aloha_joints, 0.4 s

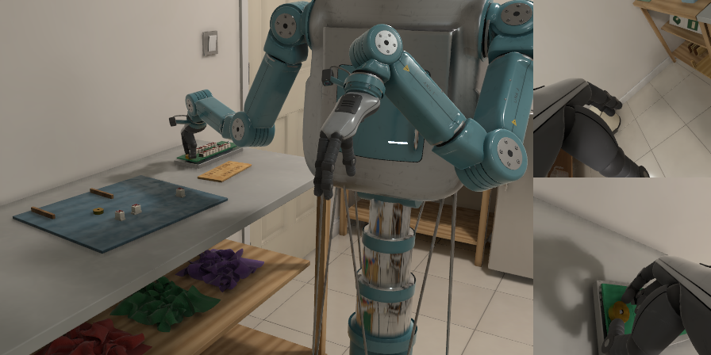R joints 1 21 117 81 -17 -66 15, -163 -712 875, 0 1 -100, -65 -76 0, 13, tips 16 26 107, 18 66 108, 7 43 65. L joints 47 6 -41 113 10 -115 44, 470 56 1106, 0 0 -100, -100 0 0, 96, tips 15 12 123, 21 -106 124, 4 -106 125. Torso joints 415. Base. Camera 1332 414 1406, -83 -47 -31, -49 87 0
[0.824, 0.102, -0.711, 1.980, 0.172, -2.002, 0.776, 1.00, 0.015, 0.012, 0.123, 0.021, -0.106, 0.124, 0.004, -0.106, 0.125, 0.012, 0.373, 2.042, 1.413, -0.293, -1.145, 0.266, 0.14, 0.016, 0.026, 0.107, 0.018, 0.066, 0.108, 0.007, 0.043, 0.065, 0.415, 0.000, 0.000, 0.000]

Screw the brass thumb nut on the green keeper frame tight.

[0.824, 0.102, -0.711, 1.978, 0.172, -2.000, 0.776, 1.00, 0.015, 0.012, 0.123, 0.021, -0.106, 0.124, 0.004, -0.106, 0.125, -0.335, 0.307, 2.002, 1.270, 0.559, -1.143, -0.553, 0.14, 0.017, 0.026, 0.107, 0.018, 0.066, 0.108, 0.007, 0.043, 0.071, 0.416, 0.000, 0.000, 0.000]
